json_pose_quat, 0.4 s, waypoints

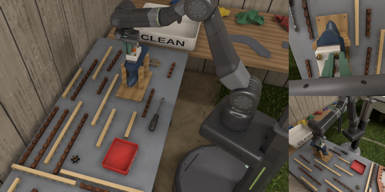R 637 97 263, -1 -1 -100, 92 39 -1, 9. Base. Camera -104 867 1115, 43 -52 -74, -77 -64 0
{"arm": {"position": [0.637, 0.097, 0.263], "rotation": [0.000, -0.552, -0.834, 0.004], "gripper": 0.009}, "base": [0.000, 0.000, 0.000]}

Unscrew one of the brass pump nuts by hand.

{"arm": {"position": [0.638, 0.100, 0.262], "rotation": [0.003, -0.117, -0.993, -0.001], "gripper": 0.000}, "base": [0.000, 0.001, 0.000]}
